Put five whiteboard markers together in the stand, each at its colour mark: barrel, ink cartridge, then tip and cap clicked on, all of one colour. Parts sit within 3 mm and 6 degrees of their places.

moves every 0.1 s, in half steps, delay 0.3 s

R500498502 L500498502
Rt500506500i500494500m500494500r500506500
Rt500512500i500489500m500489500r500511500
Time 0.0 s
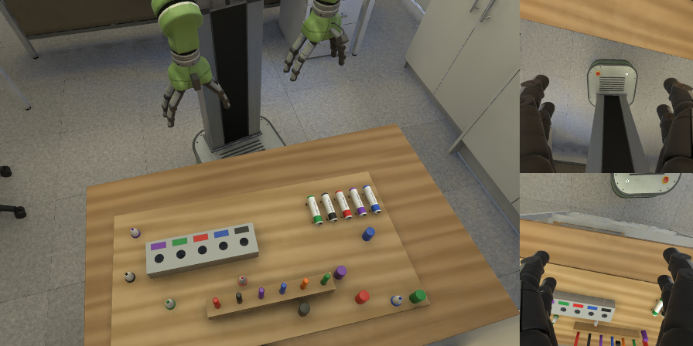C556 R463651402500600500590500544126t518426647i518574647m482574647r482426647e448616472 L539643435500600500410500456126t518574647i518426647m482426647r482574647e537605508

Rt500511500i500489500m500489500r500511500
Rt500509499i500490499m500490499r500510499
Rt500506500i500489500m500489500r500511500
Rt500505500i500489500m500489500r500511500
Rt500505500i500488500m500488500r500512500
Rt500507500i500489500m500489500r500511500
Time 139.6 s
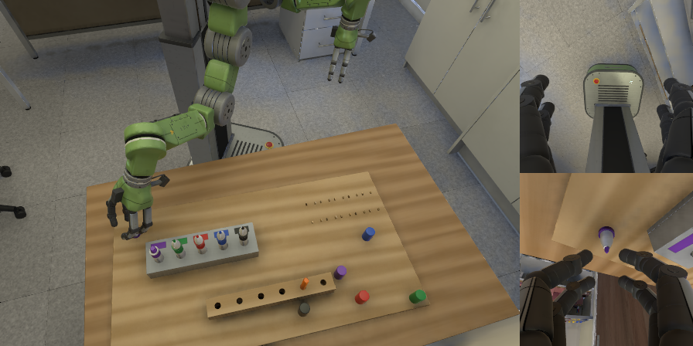C556 R420691339465587465571500429029t519477646i518522647m482522647r482478647e470671424 L572688492500600500473500404126t518574647i518426647m482426647r482574647e516649539

R498524500498500500500t500502500i500497500m500497500r500503500
Rt500508500i500495500m500495500r500505500
R499502504t500510500i500495500m500495500r500505500
Rt500504500i500494500m500495500r500505500
R500496502t500503500i500494500m500495500r500505500
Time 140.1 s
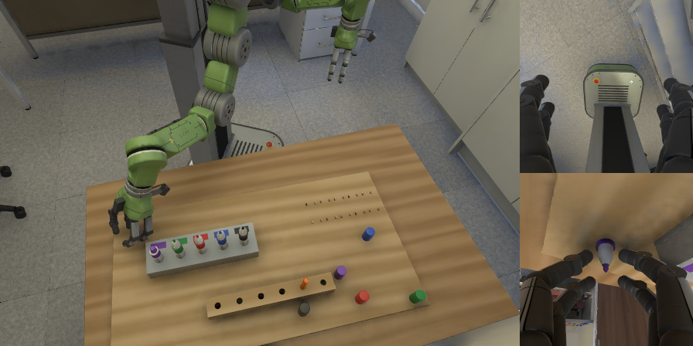C556 R419698338465587465570500429024t519480646i518520647m482520647r482480647e471672426 L572688492500600500473500404126t518574647i518426647m482426647r482574647e516649539

Rt500501499i500498499m500498499r500501499
R500494502t500507498i500493497m500493497r500507497
R502480500t500512495i500486493m500487494r500513494
R504462499t500513494i500481492m500484493r500516493
R513438489t500512495m500489495r500511495
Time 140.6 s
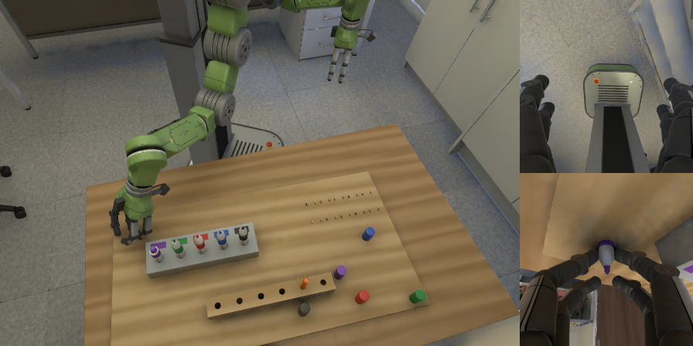C556 R419698338465587464570500429014t519486646i518516647m482513646r482486645e471672426 L572688492500600500473500404126t518574647i518426647m482426647r482574647e516649539

R523420479t500513495i500481492m500491496
R536410467502500500500
R547412457502500502500
R557420449
R559430448
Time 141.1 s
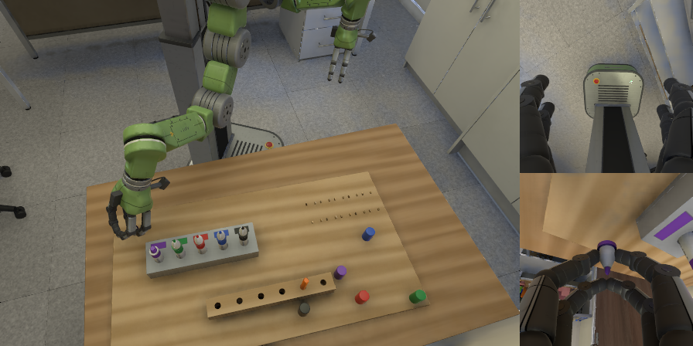C556 R424682334464586465571500429012t519487646i518515646m482506642r482494642e470667418 L572688492500600500473500404126t518574647i518426647m482426647r482574647e516649539

R554450451
R546474459500500500500
R531500474
R517516488
R507516497
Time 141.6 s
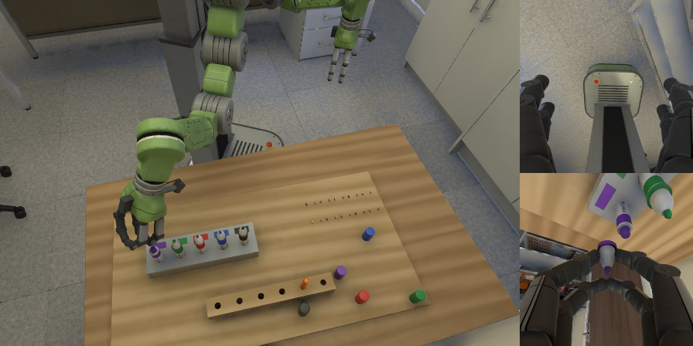C556 R438667321463586465570501429012t519488646i518515646m482506642r482494642e473658404 L573688492500600500473500404126t518574647i518426647m482426647r482574647e516649539

hold
R498498502
hold
hold
R498502502498500502500
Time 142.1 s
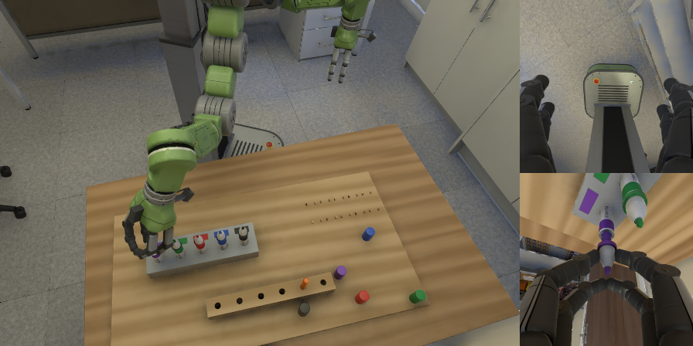C556 R440670319463586465570501429012t519488646i518515646m482506642r482494642e474659404 L572688492500600500473500404126t518574647i518426647m482426647r482574647e516649539

R495504503
R497508503
R498512502
R500522502
R500530502
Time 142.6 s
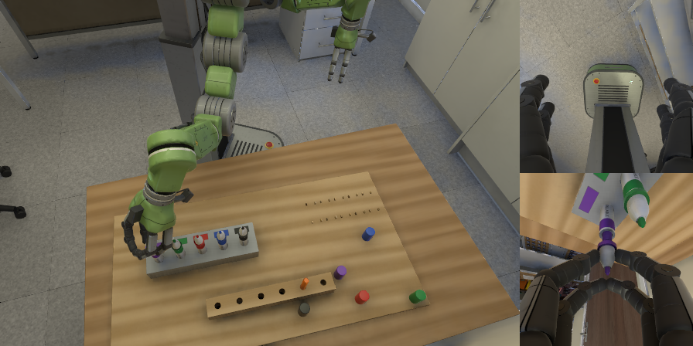C556 R440671319463586464570501429012t519488646i518515646m482506642r482494642e474660405 L573688492500600500473500404126t518574647i518426647m482426647r482574647e516649539

R500534502
R500530502
R499526504
hold
hold
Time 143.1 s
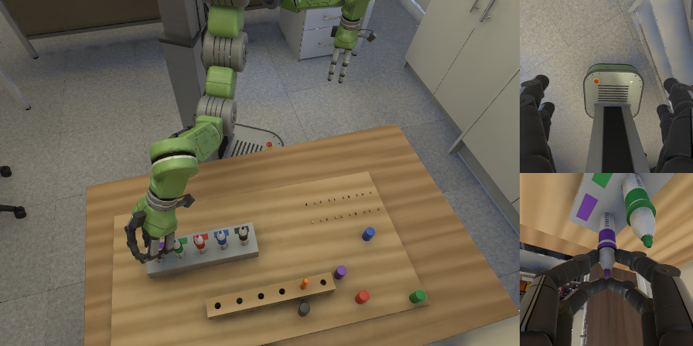C556 R440676319462585463570501429011t518487646i518515645m482506642r482494642e474662406 L573688493500600500473500404126t518574647i518426647m482426647r482574647e516649539

hold
R500528502t500516492i500476489m500486493r500514493
R500532502t500518491i500474488m500485492r500515492
R500534502m500485492
R498536502r500515492
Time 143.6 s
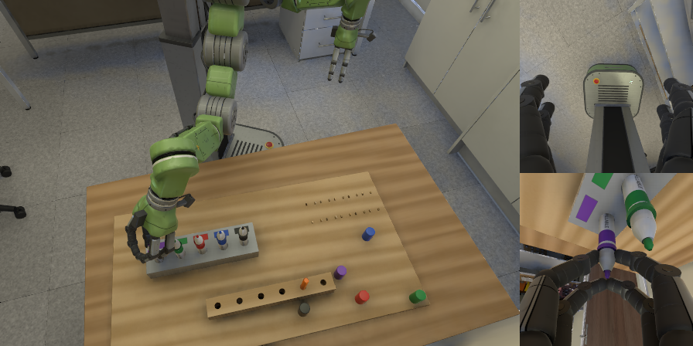C556 R440676319463585463570500429011t518488646i518515645m482505642r482494642e474662407 L573688493500600500473500404126t518574647i518426647m482426647r482574647e516649539

R498536502
hold
hold
R498526502
R498514502t501513495i500481493m500488495r500512495
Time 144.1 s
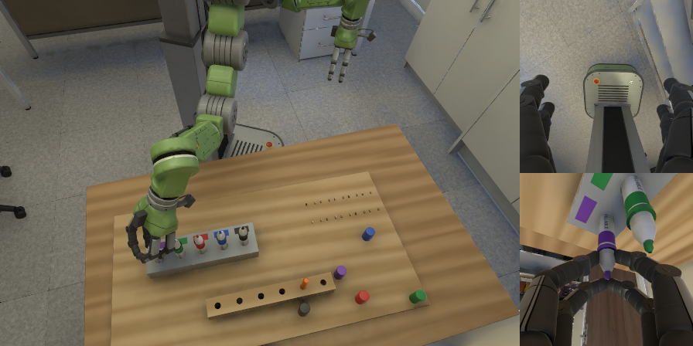C556 R440676319463585462570499429010t517488645i518514644m482505642r482494642e474663407 L573688493500600500473500404126t518574647i518426647m482426647r482574647e516649539

R498504502t500504498i500493498m500496498r500504498
R498496502t500499500i500500499m500501500r500499500
R500494502t500499500i500501500
R500490502t500499500i500501500m500501500r500499500
R499476504t500498500i500501500m500502500r500498500
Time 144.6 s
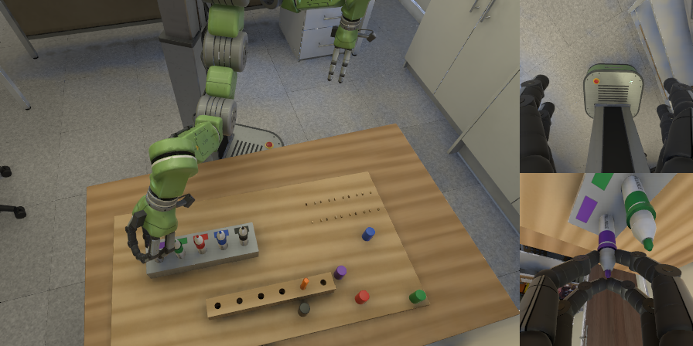C556 R440676319463586464570500429013t517486646i518516645m482506643r482493643e474662406 L572688492500600500473500404126t518574647i518426647m482426647r482574647e516649539

R501460504t500494500i500505500m500508501r500492501
R508442500500498500500t501493500i500508500m500511502r500489502
R520432494500494498500i500506501m500511503r500489503
R544432486500484498500i500502501m500508502r500492502
R570442479503474497500t500497501i500502501m500508502r500493502
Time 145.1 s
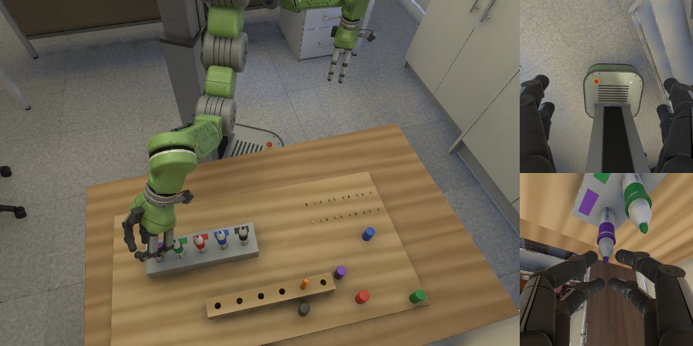C556 R440669319463586464571501429025t518480646i518521645m482513644r482486644e474659404 L572688492500600500473500404126t518574647i518426647m482426647r482574647e516649539

R590458473505468497500t500497501m500506501r500495501
R599470469505468497500
R604484468505468497500r500498500
R604492468503466497500
R603502470503466497500
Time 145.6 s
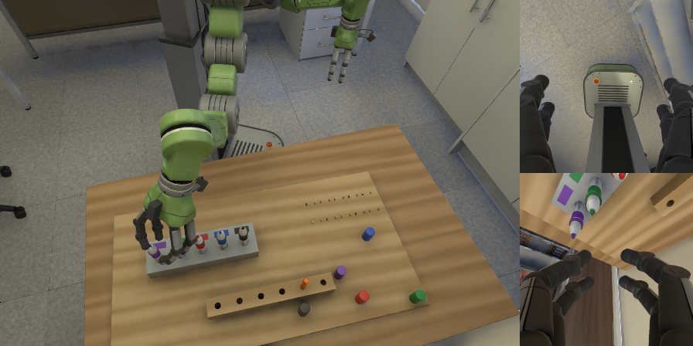C556 R459656312473587460584501446033t518475647i518525646m482524647r482476646e479650397 L573688492500600500473500404126t518574647i518426647m482426647r482574647e516649539

R603506470503466497500
R601512470505468497500
R601518472505468497500
R601526472503466497500
R599532471502466498500
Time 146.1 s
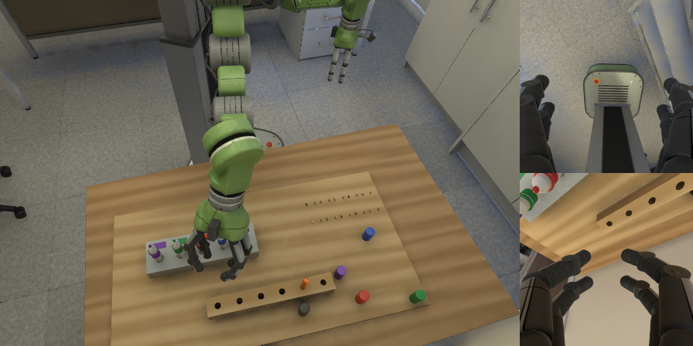C556 R487657304487590458596501473034t518475647i518525646m482525647r482475646e488647392 L573688492500600500473500404126t518574647i518426647m482426647r482574647e516649539

R595540472504466499500
R592546474504468499500
R585558476502468498500
R577568479502468498500
R559576485502470498500
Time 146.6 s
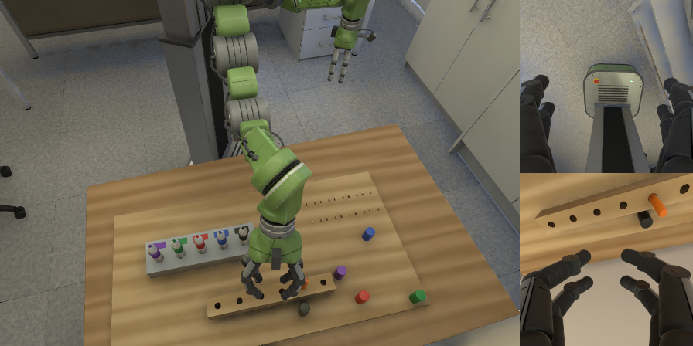C556 R513666296500592460600501503034t518475647i518525646m482525647r482475646e497644387 L573688492500600500473500404126t518574647i518426647m482426647r482574647e516649539

R543576489502476498500
R524564495500486498500
R508546500498494498500
R500524502
hold
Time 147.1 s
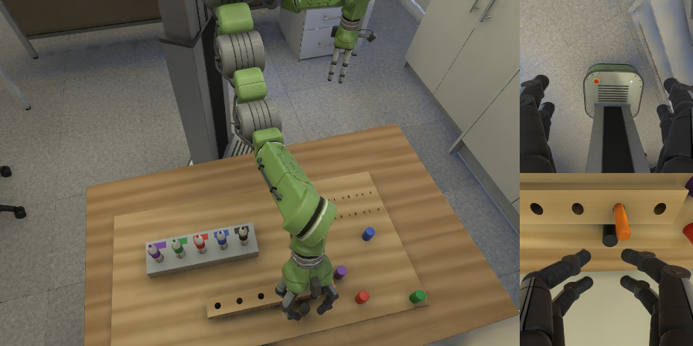C556 R528685292509593464597501525034t518475647i518525646m482525647r482475646e501644386 L573688492500600500473500404126t518574647i518426647m482426647r482574647e516649539

hold
R499514494500500500500
R503532488
R502538490
R501534496t500503500i500498500m500497500r500502500
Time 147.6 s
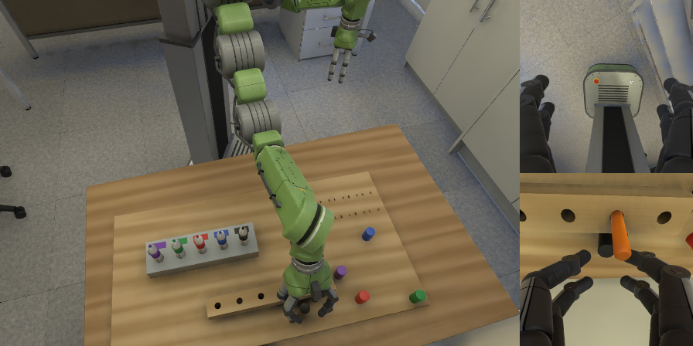C556 R529689291510593464597500526034t518475647i518525646m482525647r482475646e501645386 L573688492500600500473500404126t518574647i518426647m482426647r482574647e516649539

Rt500506500i500492500m500495500r500508500
Ri500490500m500495500r500510500
Rt500506500i500495500m500495500r500505500
Rt500505500i500496500m500495500r500504500
Rt500502500i500498500m500499500r500501500
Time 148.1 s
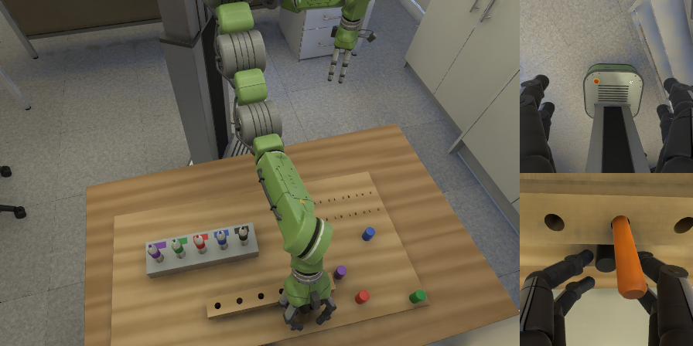C556 R529696289510593464597500526023t518480647i518519647m482521647r482481647e501645386 L573688492500600500473500404126t518574647i518426647m482426647r482574647e516649539

R498494502t500505498i500491497m500494498r500507498
R498480502t500509496i500484494m500489495r500512495
R497462503500502500500t500512495i500481492m500485494r500515494
R497438505500506500500m500490496
R494418509500510500500t500512495i500481493m500494498r500507498
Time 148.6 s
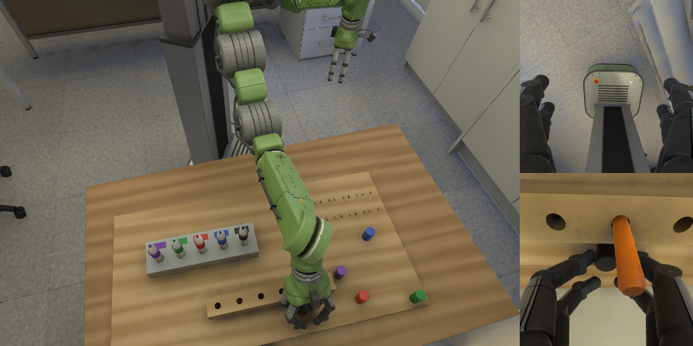C556 R529695289510593464597500526019t518482647i518517647m482513645r482489645e501645386 L573688492500600500473500404126t518574647i518426647m482426647r482574647e516649539

R486402515500512500500
R478398524500516500500i500482493m500494498
R468402534500518500500
R459408544502516500500t500512496i500483494m500495498r500504498
R448424556502516500500t500511496i500484494m500496498
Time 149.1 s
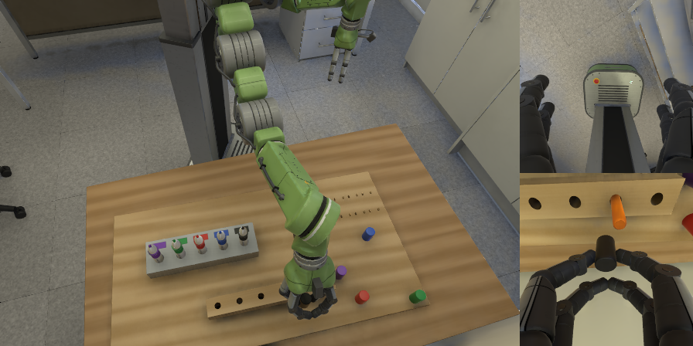C556 R526674292506593463599500517017t518483647i518517646m482508643r482495643e502642385 L573688492500600500473500404126t518574647i518426647m482426647r482574647e516649539

R440438564502518500500i500485494r500503498
R432456573502518500500t500510496i500486495m500498499r500502499
R429470576502516500500r500501499
R426490580502516500500r500502499
R428504580502516500500m500497499
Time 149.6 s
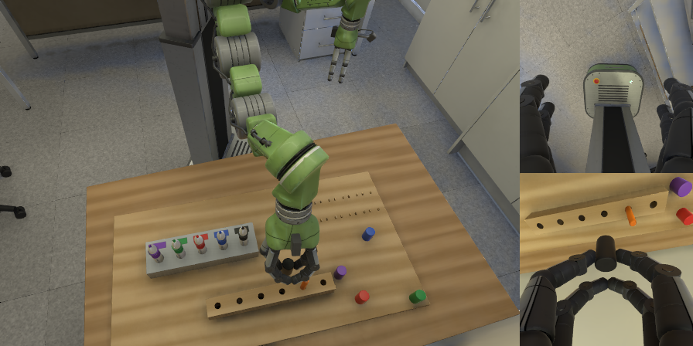C556 R513656306501592462600499502018t518483647i518517647m482508643r482495643e497643391 L573688492500600500473500404126t518574647i518426647m482426647r482574647e516649539

R432518575502516502500i500484494r500504499
R440526564503514503500
R457530546
R473528529502504500500
R487518513i500485495r500502499
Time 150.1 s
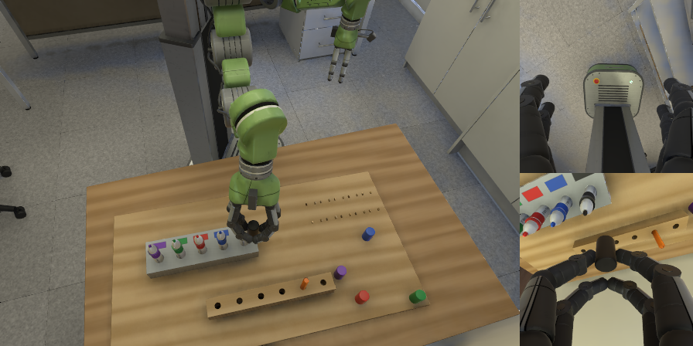C556 R496658325496592462599500489018t518483647i518517647m482508643r482495643e489651406 L573688492500600500473500404126t518574647i518426647m482426647r482574647e516649539

hold
Rt500509497i500486495m500498499r500501499
hold
Rt500508497i500487495m500499499r500501499
R497500503500500498500m500499500
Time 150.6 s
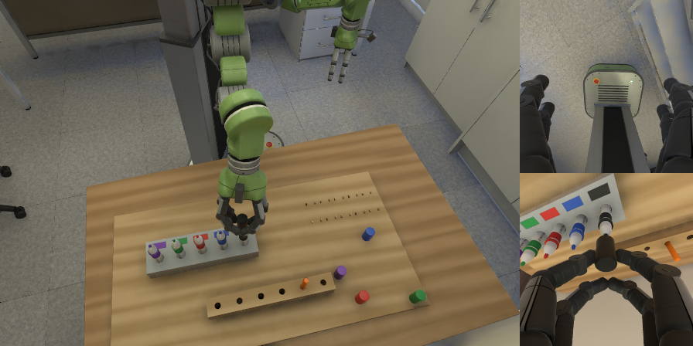C556 R493662328495593463599500487018t518483647i518517647m482508643r482495643e488654409 L573688492500600500473500404126t518574647i518426647m482426647r482574647e516649539

R497502503
R497506503500500498500t500510496i500485494m500497499r500503499
R500512502t500511496m500496498e498506508
R500522502e497508512
R500530502e498514516
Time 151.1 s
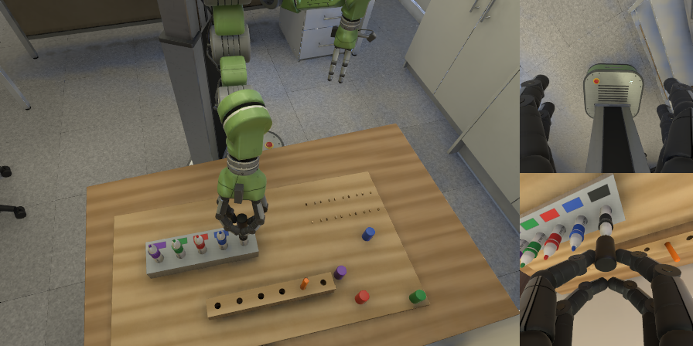C556 R492663328496593463599499487018t518482647i518517647m482508643r482494643e487654409 L573688492500600500473500404126t518574647i518426647m482426647r482574647e516649539

R497534503e496518516
R497530503t500508497i500489496m500498499r500502499e496516516
R500516502t500503499i500496499m500499500r500501500e498508510
R500504502t500499500i500501500m500501500r500499500e499502504
Rt500499500i500501500m500501500e500500500
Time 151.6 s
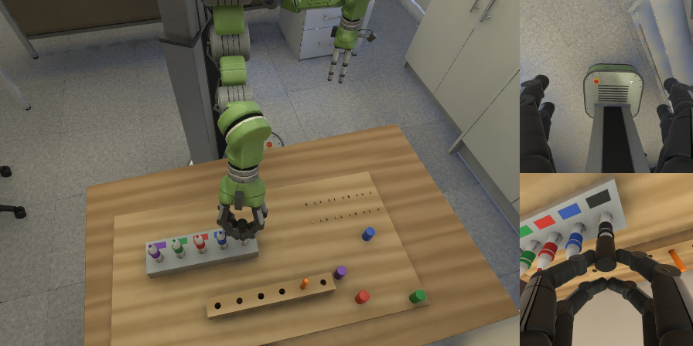C556 R492670328496593463599499487018t518482647i518517647m482508643r482494643e487658413 L573688492500600500473500404126t518574647i518426647m482426647r482574647e516649539

R499494504t500498500i500501500m500502500r500498500
R500484502t500498500i500502500m500503500r500497500
R498474502t500496500i500504500m500506501r500492501
R498466502t500498500i500503500m500508502r500489502
R498470502t500505499i500495499m500503503r500497503
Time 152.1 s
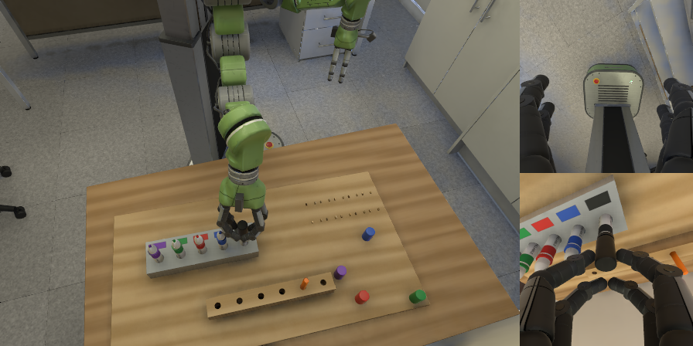C556 R493670328496593463599499487023t518480647i518519647m482510643r482492643e487657413 L573688492500600500473500404126t518574647i518426647m482426647r482574647e516649539

R498482502r500500502
Rt500506500i500494500
Rt500504500i500495500m500496500r500504500
R500500502t500504500i500495500m500496500
Rt500505500i500495500m500496500r500504500
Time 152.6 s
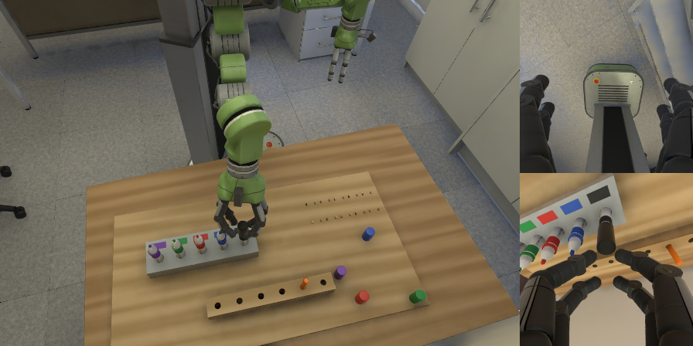C556 R492665328496593463599499487016t518483646i518516646m482515646r482486646e487654411 L573688492500600500473500404126t518574647i518426647m482426647r482574647e516649539

Rt500505500i500495500m500496500r500504500
Rt500505500i500495500m500495500r500504500
R499500504t500505500i500495500m500495500r500504500
R499512504t500505500i500495500m500495500r500504500
R498522502t500502499i500496499m500497499r500503499
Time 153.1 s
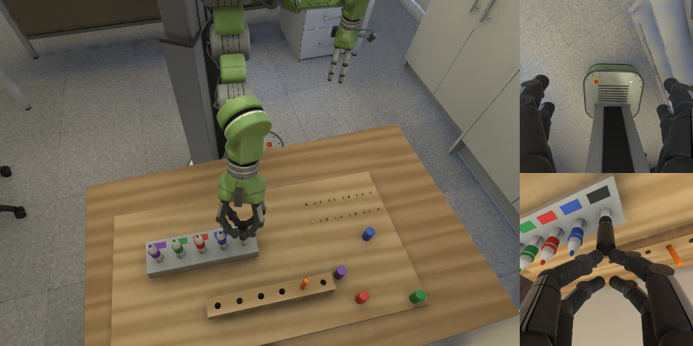C556 R492665328496593463599499487002t518491646i518509647m482509646r482492646e487654411 L573688492500600500473500404126t518574647i518426647m482426647r482574647e516649539

R498532502t500506497i500491496m500491496r500509496
R500542502t501511495i500484493m500485493r500515493
R500542500t501512495i500483493m500483492r500517492
Ri500484493
Rm500484492
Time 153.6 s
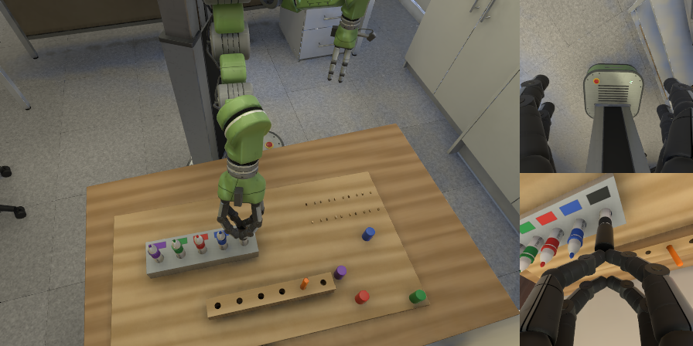C556 R492666329496592462599499487000t517494645i518505645m482506646r482494646e487656412 L572688493500600500473500404126t518574647i518426647m482426647r482574647e516649539

hold
R498536498
R498524498t501506498i500490496m500490495r500510495
R498506498t501497500i500502500m500501499r500498499
R503486497t501491501i500509501m500509500r500491500
